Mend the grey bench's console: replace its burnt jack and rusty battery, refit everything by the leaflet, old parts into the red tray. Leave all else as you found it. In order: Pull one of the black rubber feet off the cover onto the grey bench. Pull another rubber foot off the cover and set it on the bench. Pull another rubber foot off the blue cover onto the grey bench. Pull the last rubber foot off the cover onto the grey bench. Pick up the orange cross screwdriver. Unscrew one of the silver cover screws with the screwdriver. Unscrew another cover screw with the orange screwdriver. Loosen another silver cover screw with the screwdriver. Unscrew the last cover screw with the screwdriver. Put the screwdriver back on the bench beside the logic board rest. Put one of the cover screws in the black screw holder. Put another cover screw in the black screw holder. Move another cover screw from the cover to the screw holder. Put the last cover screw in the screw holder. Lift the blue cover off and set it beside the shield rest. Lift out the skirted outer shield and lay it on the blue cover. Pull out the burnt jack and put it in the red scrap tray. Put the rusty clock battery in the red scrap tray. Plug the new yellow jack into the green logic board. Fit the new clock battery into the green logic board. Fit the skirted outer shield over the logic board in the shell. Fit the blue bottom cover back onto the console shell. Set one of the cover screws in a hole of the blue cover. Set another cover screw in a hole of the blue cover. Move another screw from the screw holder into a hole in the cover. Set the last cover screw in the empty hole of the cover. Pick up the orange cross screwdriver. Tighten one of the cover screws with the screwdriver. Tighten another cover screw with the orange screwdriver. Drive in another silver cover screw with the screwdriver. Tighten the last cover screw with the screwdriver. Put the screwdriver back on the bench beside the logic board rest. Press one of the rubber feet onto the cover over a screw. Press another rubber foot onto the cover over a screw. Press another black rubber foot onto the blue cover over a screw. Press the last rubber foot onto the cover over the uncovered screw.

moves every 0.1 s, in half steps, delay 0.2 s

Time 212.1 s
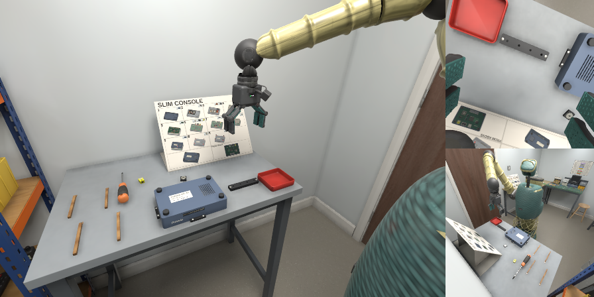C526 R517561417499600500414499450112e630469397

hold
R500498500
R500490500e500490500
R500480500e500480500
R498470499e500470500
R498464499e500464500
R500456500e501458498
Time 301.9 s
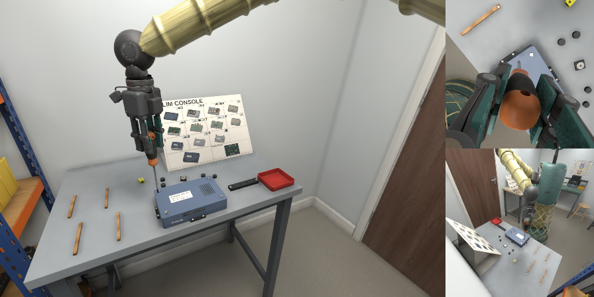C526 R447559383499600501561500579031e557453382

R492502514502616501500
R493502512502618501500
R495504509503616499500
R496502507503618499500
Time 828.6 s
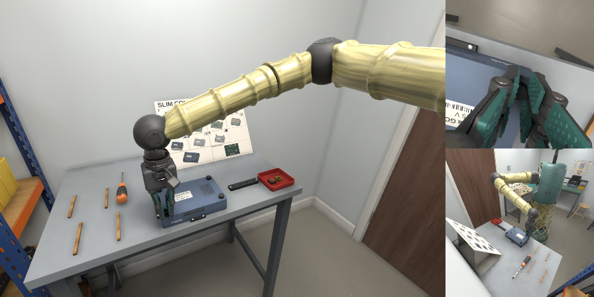C526 R458602364500600501409500458012e566508401

R499496497
R499494497
Re502504501
hold
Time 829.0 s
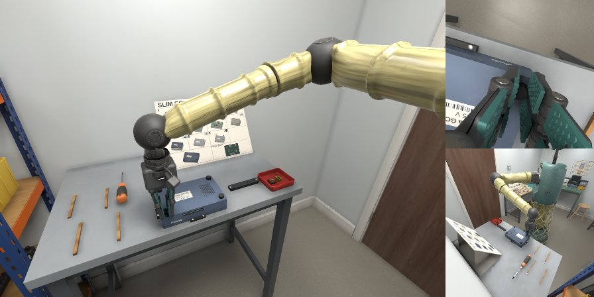C526 R458601364500600500409500458012e566507401

hold
hold
R500504500
R500508500500500500516
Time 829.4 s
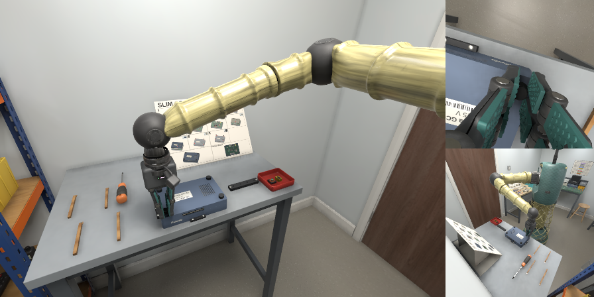C526 R458601364500600500409500458012e566508401

hold
hold
hold
hold
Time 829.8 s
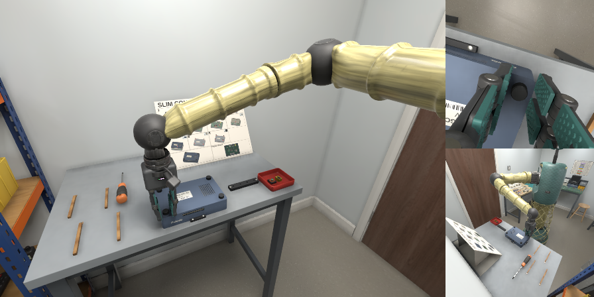C526 R458602364500600500409500458029e566508401

R499488497
R498474499500500500540
R500452500500500500540
R501434498500500500540
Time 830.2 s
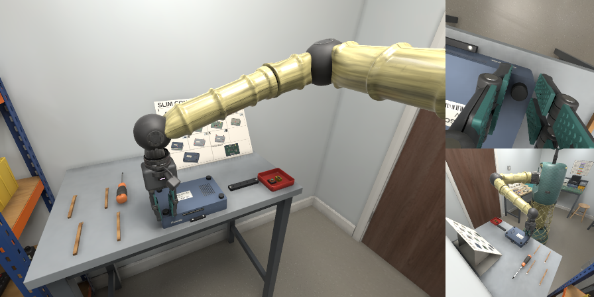C526 R457600364500600500409500458029e566507401

R501414494501500498540
R504404488501500498540e514458499
R509406480500500500530e514462499
R513420471e513464498
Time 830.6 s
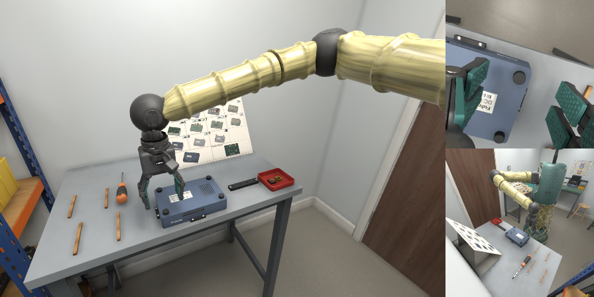C526 R458587364500600500409500457082e568501401

R514436465e506470497
R517454464
R510476476
hold
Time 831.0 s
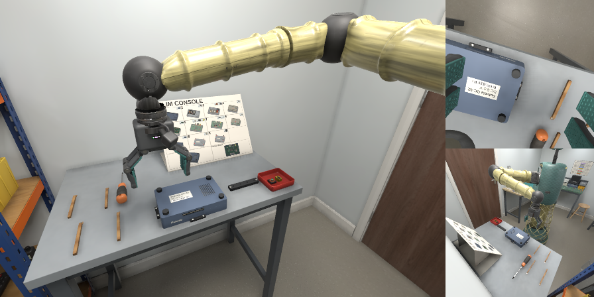C526 R461569357499600500409500457112e571492400

hold
hold
R493514512500500500460
R489532526500500500460
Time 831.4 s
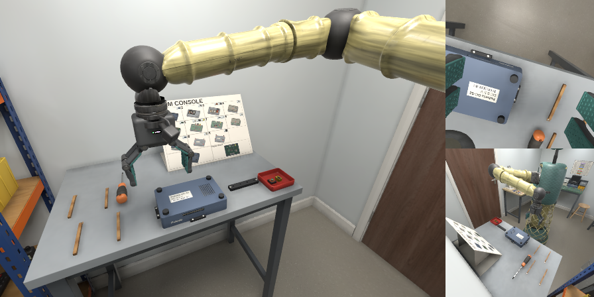C526 R462567355500600500410500457112e571492400

R485558533500500500460
R485578533500500500460
R489588526500500500463
R491586518
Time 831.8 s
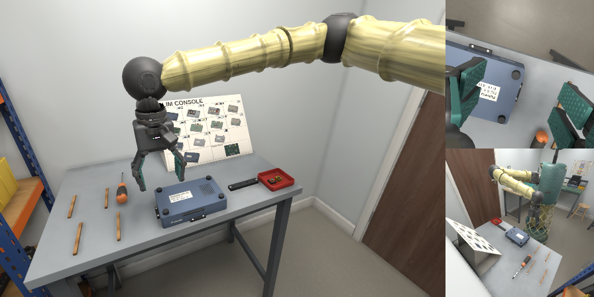C526 R460573360500600500410500457069e570495400

R496578507e490540502
R496560503e495534502
R500534500e497518501
Re502504501
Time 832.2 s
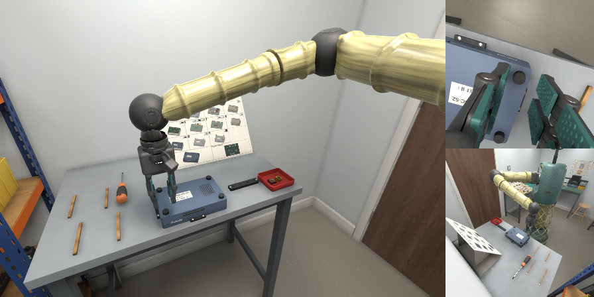C526 R458594364500600500410500457032e567505401

hold
hold
R500512500
R500526500
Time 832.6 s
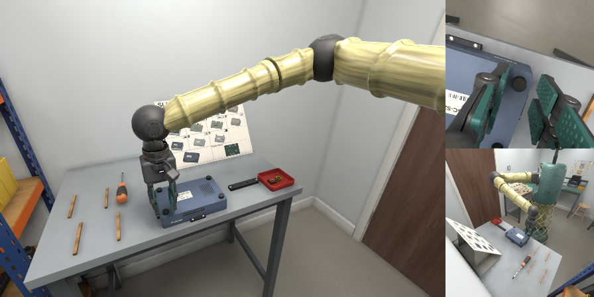C526 R458596364500600500410500457032e567506401

R500528500
R498520499
R498510499
hold
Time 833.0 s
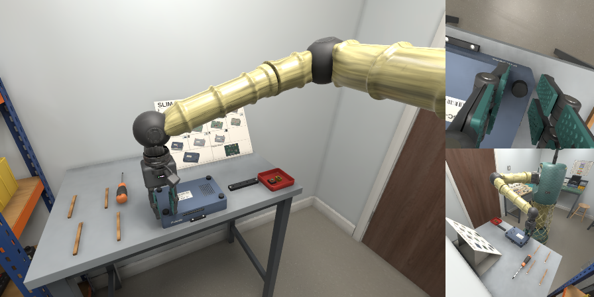C526 R458601364500600500409500457032e566508401

hold
R500500500500500500467
hold
hold
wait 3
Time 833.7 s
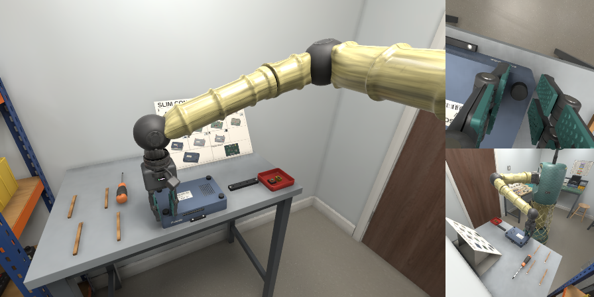C526 R457602364500600500410500457032e566508401

hold
hold
hold
hold
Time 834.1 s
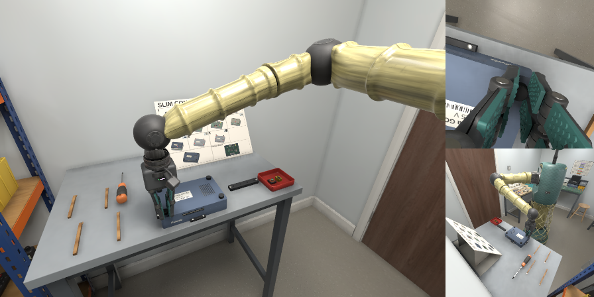C526 R457602364500600500410500457013e566508401

R501506498
R501512498
R501520498
R501528498
R501530498
hold
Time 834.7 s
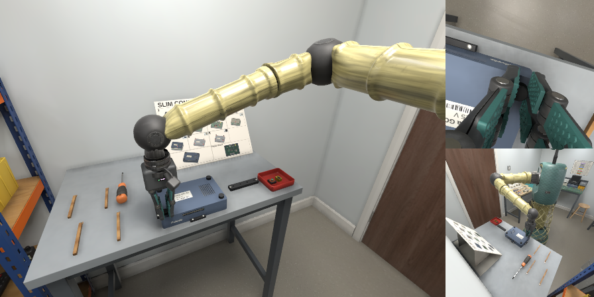C526 R457602364499600500409500457013e566508401

hold
R499518497
R499508497
R499502497
R499498497
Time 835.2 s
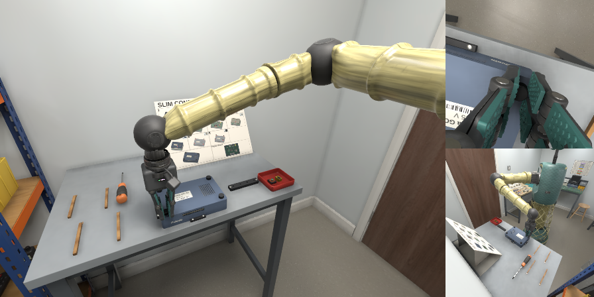C526 R457602364500600500409500458013e566508401

R500494500
R500492500
R499490497
R499492497
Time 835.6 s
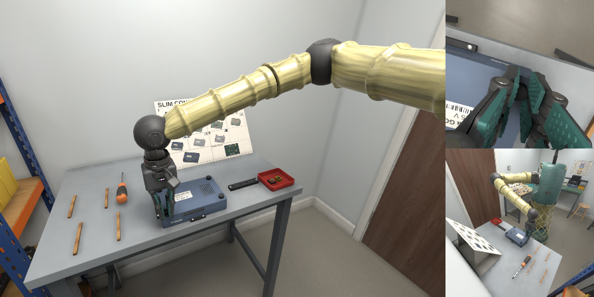C526 R457602364500600500410500457013e566508401

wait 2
R499500497
R499504497500500500516
R499504497
hold
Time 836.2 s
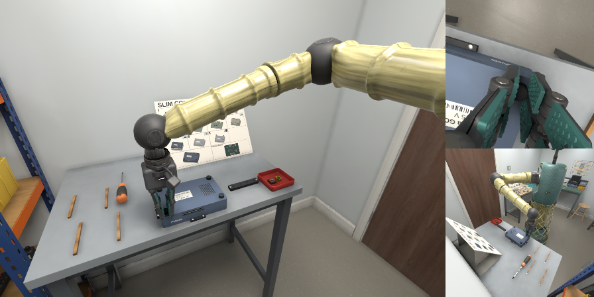C526 R458602364500600500410500457013e566508401

hold
R502498501
R500488500e502504501
R500474500
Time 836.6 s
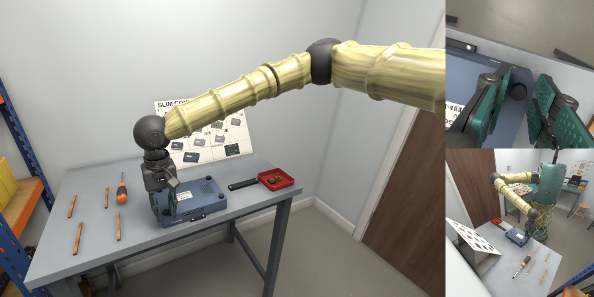C526 R457602364500600500409500457029e566508401

R500454500
R501434498500500500540
R501412494500500500540
R502402488501500498540
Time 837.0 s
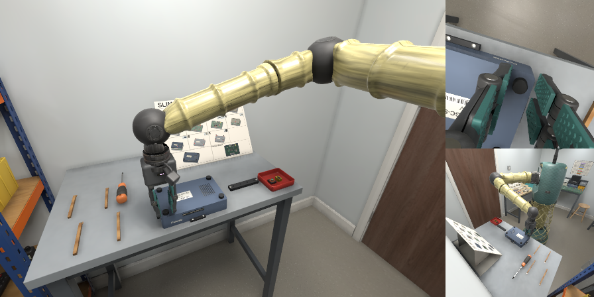C526 R458595365500600500409500458029e568504401

R509406480501500498540
R514418469500500500540e513466498
R517436464500500500529
R516454466
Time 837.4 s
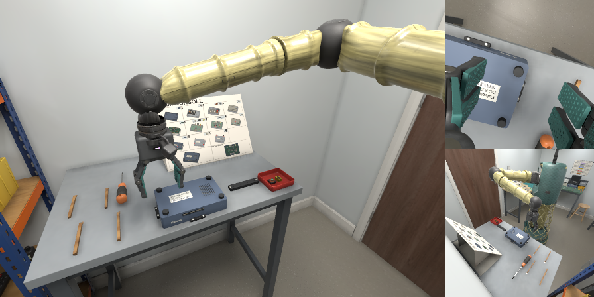C526 R459575361500600500409500457086e571494401

R508476477
R503492490
hold
hold
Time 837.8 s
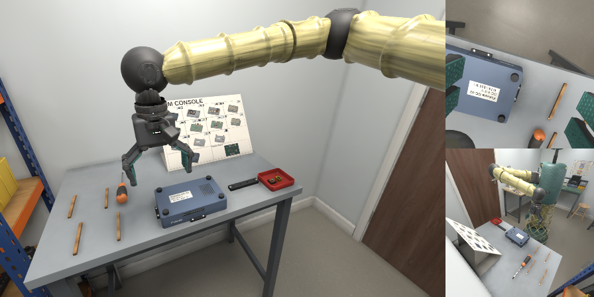C526 R462567355500600500410500457112e571491400

hold
R498498499
hold
R498498499
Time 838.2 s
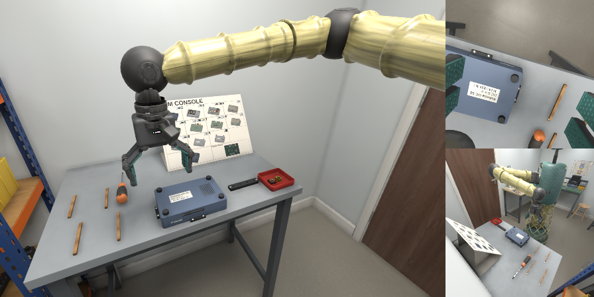C526 R462567355500600500410500457112e571491400

hold
hold
hold
hold
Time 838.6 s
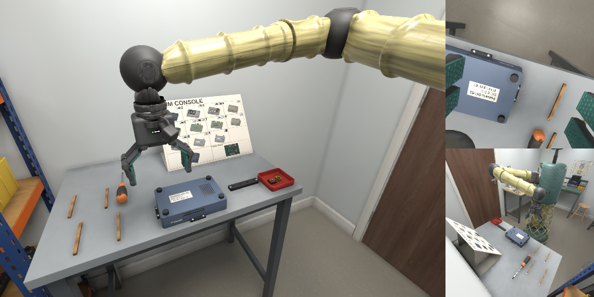C526 R462567355500600500410500457112e571491400

hold
hold
hold
hold
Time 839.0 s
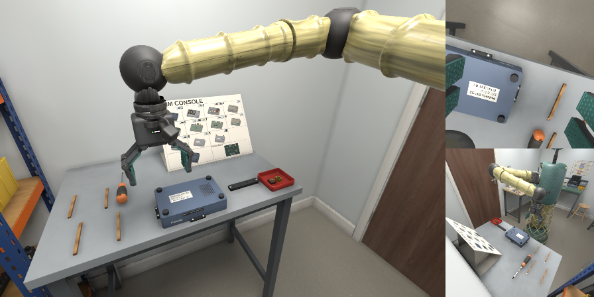C526 R462567355500600500410500457112e571491400

done
